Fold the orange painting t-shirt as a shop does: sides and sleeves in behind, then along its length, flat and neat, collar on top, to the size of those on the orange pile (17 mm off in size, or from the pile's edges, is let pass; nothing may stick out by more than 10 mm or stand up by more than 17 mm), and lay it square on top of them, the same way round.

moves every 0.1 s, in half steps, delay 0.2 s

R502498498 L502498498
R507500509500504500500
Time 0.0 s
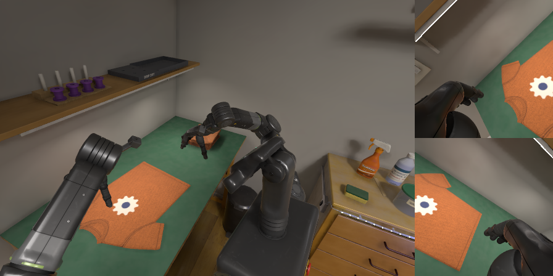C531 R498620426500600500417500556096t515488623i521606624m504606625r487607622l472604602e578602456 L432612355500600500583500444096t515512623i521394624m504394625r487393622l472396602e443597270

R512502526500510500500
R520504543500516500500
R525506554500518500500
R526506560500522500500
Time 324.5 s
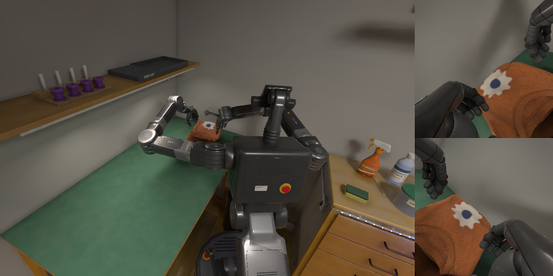C531 R529653534493598521510480598044t515518624i521576625m504577625r488577622l473579609e608602512 L490653549518598511446519418040t515481624i521426625m504425625r488425622l472423609e443634454

R498512488521502497500e476520497 L500510484516502490500
R499514490518502499500e476522497 L500512486516502488500
R501518490518504499500e474526496 L500514488516502488500
R501518492519504497500e476526497 L499516490516502490500
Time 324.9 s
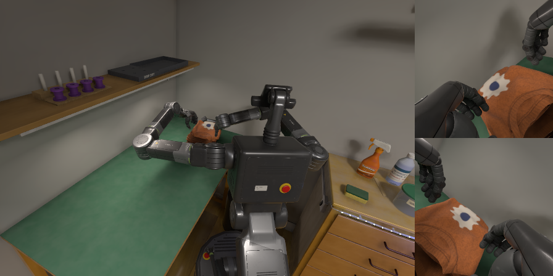C531 R528656532496594534511467594044t515518624i521576625m504577625r488577622l473579609e603606512 L489655546525594522446532422040t515481624i521426625m504425625r488425622l472423609e441634445

R499518494516502498500e478528497 L501518492513502492500
R501518496514502498500e482528497 L501516494511502491500
R503522496512502500500e484530498 L503518496511500493500
R502528498e494544503 L502526498
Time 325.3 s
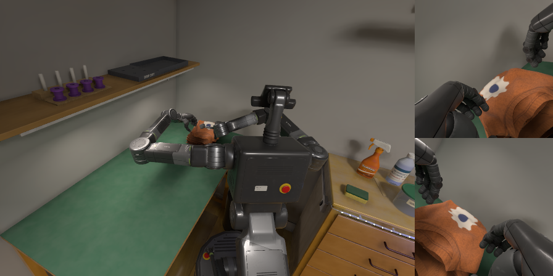C531 R528659531498589545512456589044t515518624i521576625m504577625r488577622l473579609e599612511 L489659545532590531448544427040t515481624i521426625m504425625r488425622l472423609e440635439

R502536502e499552506 L504532501502500498500
R503536505e501556504 L503534505
R503532505e502552502 L505530505
R502518500e500532500 L504516501
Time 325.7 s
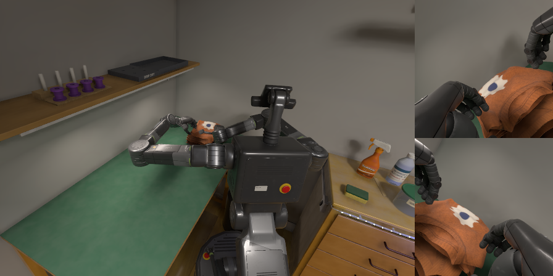C531 R528665531498587548512452587044t515518624i521576625m504577625r488577622l473579609e599618512 L489664545534588534449548429040t515481624i521426625m504425625r488425622l472423609e440636438

Re498514500
hold
R502498498
Lt499504501
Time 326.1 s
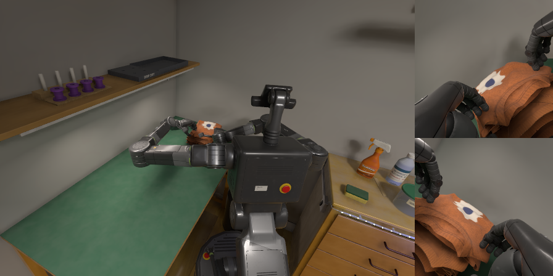C531 R528670532498587548513452587044t515518624i521576625m504577625r488577622l473579609e599625512 L490668546534587534449548429038t515478624i521426625m504425625r488425622l472423609e440638439

hold
Lt499504501
Lt499505501
hold
Rt500503500i500498500m500497500r500497500l500497500 Lt500499500i500503500m500503500r500503500l500503500
R502498500t500505500i500496500m500495500r500495500l500495500 L504500501t500496500i500505500m500505500r500506500l500505500
R502500502t500505500i500496500m500495500r500495500l500495500 L504498501t500495500i500505500m500505500l500505500
R503500505t500505500i500496500m500495500r500495500l500495500 L506496503t500495500i500505500m500505500r500506500l500505500
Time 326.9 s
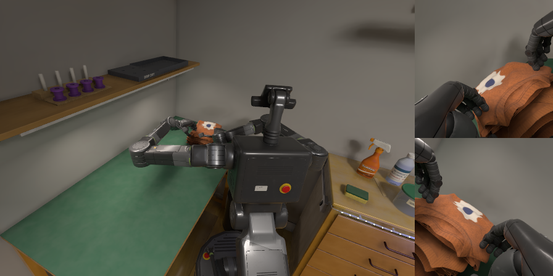C531 R528670532498588548513452587039t515520624i521574625m504574625r488574622l473576609e599625512 L490668546534587534449548429035t515478625i521429625m504428625r488428622l472426609e440638439

R503500505t500504500i500496500m500495500r500495500l500495500 L506496503t500496500i500505500m500505500r500506500l500505500
R503500505t500504500i500496500m500495500r500495500l500495500 L508498503t500496500i500505500m500505500r500506500l500505500
R503500505t500504500i500496500m500495500r500495500l500495500 L508500503t500495500i500505500m500505500r500506500l500505500
R503498506t500504500i500496500m500495500r500495500l500495500 L506500503t500495500i500506500m500505500r500506500l500505500
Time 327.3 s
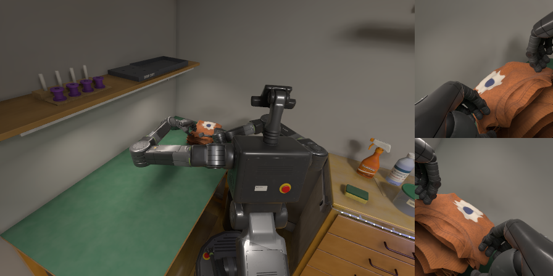C531 R528670533498588548513452587028t515525625i521569625m504568625r488568622l472570609e600625513 L490668547534588534449548429023t515472625i521435626m504434625r488436622l472432609e440638440

R503496506t500505500i500496500m500495500r500495500l500495500 L505500505t499496500i500506500m500505500r500506500l500505500
R503496506t499505500i500496500m500495500r500495500l500495500 L505500505t499495500i500506500m500505500r500506500l500505500
R503496506t499505500i500496500m500495500r500495500l500495500 L507500505t500495500i500506500m500505500r500506500l501505500
R503496506t500505500i500496500m500495500r500495500l500495500 L507500505t500495500i500506500m500505500r500506500l501505500
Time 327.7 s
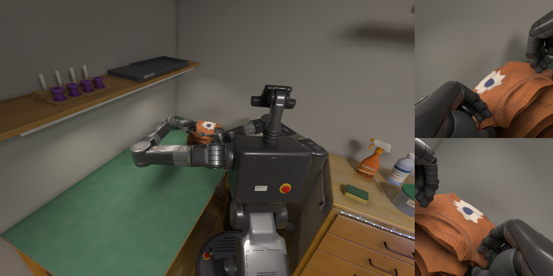C531 R528670535498588548513452587017t515531625i521564625m504562625r488561622l472563609e600625513 L491669548534587534449548429011t515467625i521441626m504440625r488443622l472438609e441639441

R503494505t500505500i500496500m500495500r500495500l500495500 L507500505t500494499i500507499m500506499r500506499l500505500
R503494505t500505500i500496500m500495500r500495500l500495500 L506500503t500493499i500508498m500506499r500506499l500505500
R503494505t500506500i500496501m500494500r500495500l500495500 L506500503t500497499i499508498m500506499l500505500
Rt500506499i500496500m500494499r500495500l501494500 Li499503499m500505500l500505500
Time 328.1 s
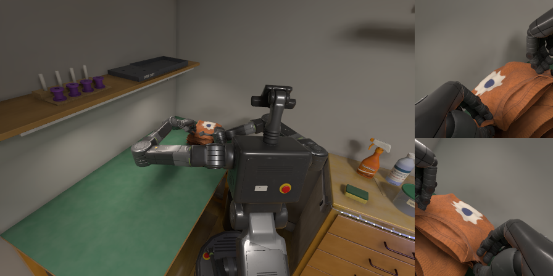C531 R529669536498588548513452587006t515536625i521559625m504556626r488555622l472557609e601625513 L492669549534587534449548429004t515465625i522446626m504446625r488451621l472445609e441640442

Rt500506500i500494500m500494500r500494500l501494500 Lm500506500l500505500
R502498500t500507499i500493499m500494499r500495500 Lt500494498i500503499m500501499
Rt500508499i500492499l500497500 Lt502479493i499511496m501504497
Rt500504498i500492498 Lt504465485i498519492m501508495
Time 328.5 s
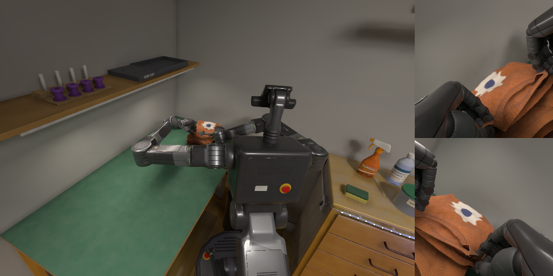C531 R529669537498588548513452587000t515539626i521556626m503551626r487549622l472551609e601624513 L492668549534587534449548429004t515466625i521447626m504449627r488453621l472450609e441640443

Rt500505498i500494498 Lt506458477i497524488m501511493
Rt502521493i499489496m501493497
Rt504536484i498482492m502490495
Rt506545475i497476488m502487493 Lm502511494
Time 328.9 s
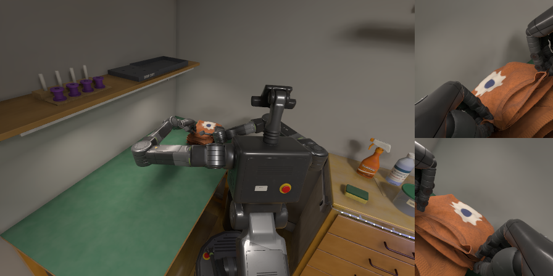C531 R529669537498588548513452587000t515538626i522553626m503549626r487547622l472549610e601624513 L492669549534587534449548429000t515460624i522446627m503448625r488453621l472451609e441640443

Lt505463479
Rm500486492
hold
Rt505541476
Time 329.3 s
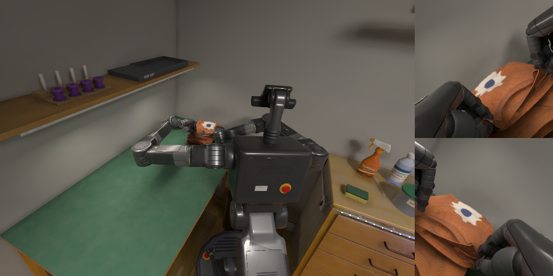C531 R529669537498588548513452587000t516542625i522554627m504549626r487547622l472549609e601624513 L492669549534587534449548429000t515460624i522446627m504448625r488453621l472451609e441640443

hold
R502496498 L502496498
R500492498 L502494498
R500488498 L502490498
R502486498 L502486498
R502484498 L502484498m501512494
R502484498 L502482498
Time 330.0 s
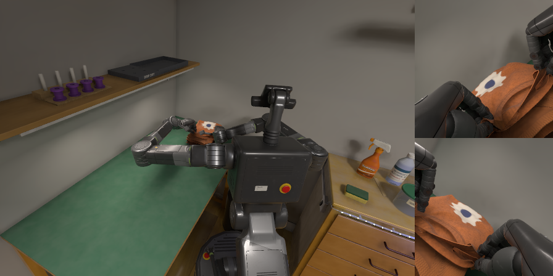C531 R529668537498588548513452587000t516542625i522554627m504549626r487547622l472549609e601623513 L492668549534588534449548429000t515460624i522446627m504448625r488453621l472451609e441640443

R502484498 L502482498
R502486498 L502484498t505463479
R502488498 L502488498
R502490498 L502490498
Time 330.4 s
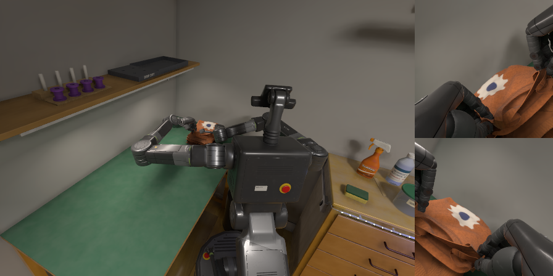C531 R529665537498588548513452587000t516542625i522554627m504549626r487547622l472549609e601622513 L492665549534587534449548429000t515459624i522446627m502450625r488453621l472451609e441639443

R502492498 L502492498
hold
hold
hold
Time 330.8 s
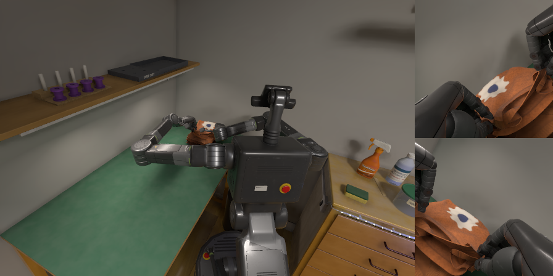C531 R529664537498588548513452587000t516542625i522554627m504549626r487547622l472549609e602621513 L492664549534588534449548429000t515459624i522446627m502450625r488453621l472451609e441639443

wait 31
R500496498 L500496500
R498494498500502500500 L500494500500502500500
R496494497 L498492500
R494494497500502500500 L498492500500504500500
R494494497500502500500 L496494501
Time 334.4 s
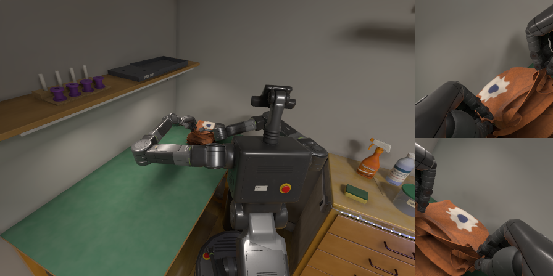C531 R528663537499588548513452587000t516542625i522554627m504549626r487547622l472549609e601621513 L492663550535587534449548429000t515459624i522446627m502450625r488453621l472451609e441639443

R494494497500504500500 L496494501500504500500
R494494499 L496494501
R494496497500504500500 L496496501500504502500
R492496497 L494496503
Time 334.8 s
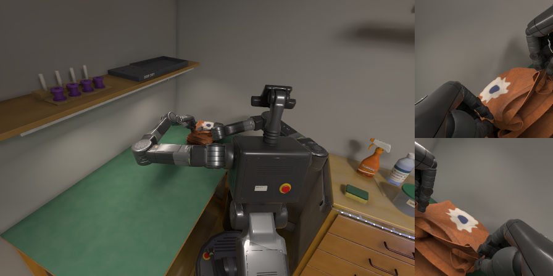C531 R526663537500588548515452587000t516542625i522554627m504549626r487547622l472549609e598621512 L490662550536587533447548430000t515459624i522446627m502450625r488453621l472451609e441639444

R492498497500504500500 L494496503500504500500
R492498497502504500500 L494496503500504500500
R490500497502504500500 L494498503500504500500
R492500497500504500500 L496500501500504500500
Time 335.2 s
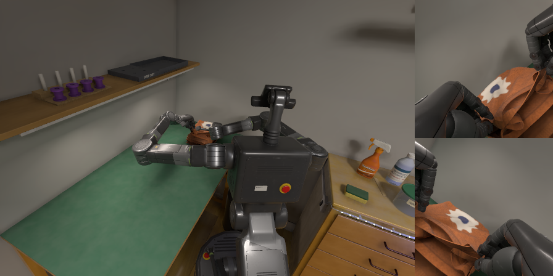C531 R525662536502588548517452586000t516542625i522554627m504549626r487547622l472549609e596621511 L489662551536588532445548432000t515459624i522446627m502450625r488453621l472451609e442640446

R494500497500504500500 L498500500500504500500
R499500496 L498500500
R501502496 L500500498
R502504498 L502504498
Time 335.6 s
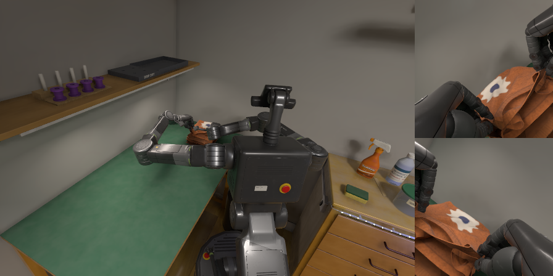C531 R523663536503587548519452586000t516542625i522554627m504549626r487547622l472549609e593621509 L488663552537588531443548433000t516459624i522446627m502450625r488453621l472451609e442641447

R502506498 L502506498
R502506498 L502508498
R502508498 L502508498
R502508498 L502508498
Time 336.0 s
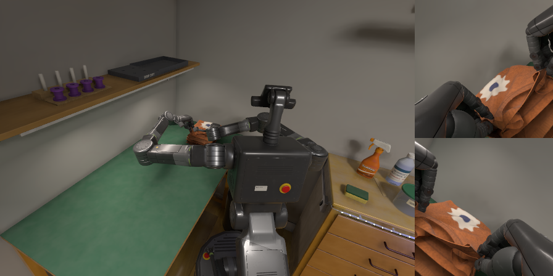C531 R523664536503587548519452586000t516542625i522554627m504549626r487547622l472549609e593622509 L488664552537588531443548433000t516459624i522446627m502450625r488453621l472451609e442641447

R502510498 L500508498
R502508498e494514497 L502506498
R502506498 L502506498
R502502498
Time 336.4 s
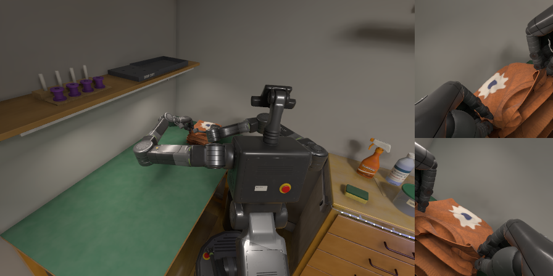C531 R523667536503587549519452586000t516542625i522554627m504549626r487547622l472549609e593624509 L487667552537588531443548433000t516459624i522446627m502450625r488453621l472451609e443642446

hold
R502500498
hold
hold
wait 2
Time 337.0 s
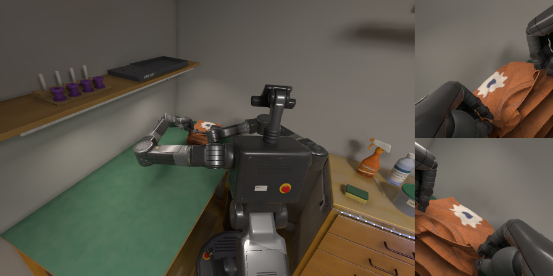C531 R523667536503587548519452586000t516542625i522554627m504549626r487547622l472549609e593625509 L487667551537588531443548433000t516459624i522446627m502450625r488453621l472451609e443642446

R502496498 L502494498
R502492498 L502492498
R502490498 L502490498
R502490498 L502490498
R502490498 L502490498
R502490498500502500500 L503488496
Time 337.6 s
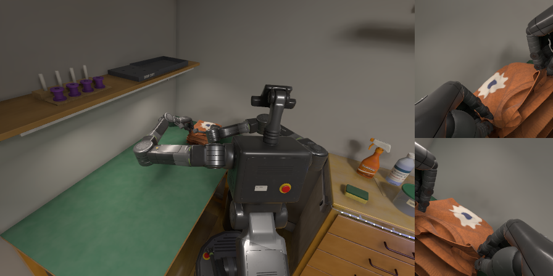C531 R523666536503587548519452586000t516542625i522554627m504549626r487547622l472549609e593624509 L488666552537588531443548433000t516459624i522446627m502450625r488453621l472451609e443642446

R502490498 L503488496502502500500
R500490498 L500490498
R501490496 L500492498
hold
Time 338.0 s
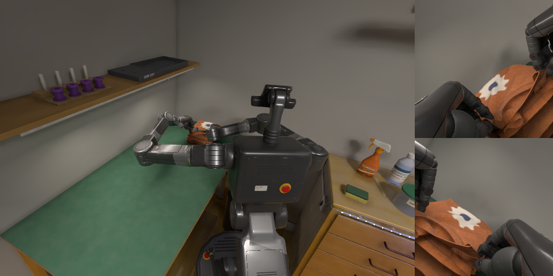C531 R523665536503587548520452585000t516542625i522554627m504549626r487547622l472549609e593623509 L488665551537587531443548434000t516459624i522446627m502450625r488453621l472451609e442642446

R501494492 L501494496
R499496490500502500500 L501494492500502500500
R498496488 L499494490
R496496487 L498494488500502502500
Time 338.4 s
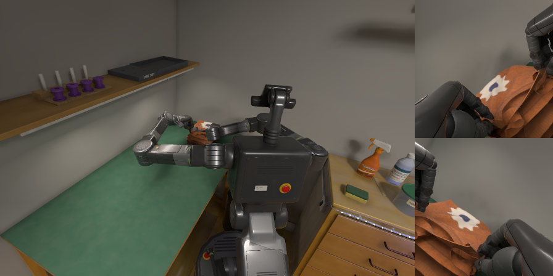C531 R523664535504587548520452585000t516542625i522554627m504549626r487547622l472549609e592623509 L487664551538587531443548434000t516459624i522446627m502450625r488453621l472451609e442641446

R498496488500502502500 L497496490i496527487
R499496490 L499498492500502500500
R499500494 L501500494
R499502496 L501502496
